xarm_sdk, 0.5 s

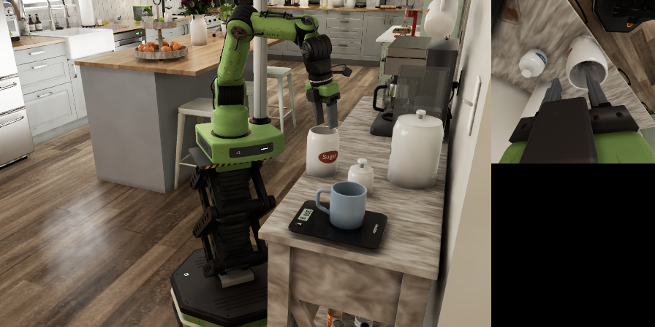R 412 172 179, 4 18 -98, -98 -20 -7, 50. Camera 1510 -500 593, -86 32 -40, 36 93 -1
arm.set_servo_cartesian([412.5, 171.7, 178.5, -175.8, 9.9, -77.8])
arm.set_gripper_position(448)

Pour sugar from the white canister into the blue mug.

arm.set_servo_cartesian([425.7, 192.1, 141.8, -175.9, 9.9, -77.9])
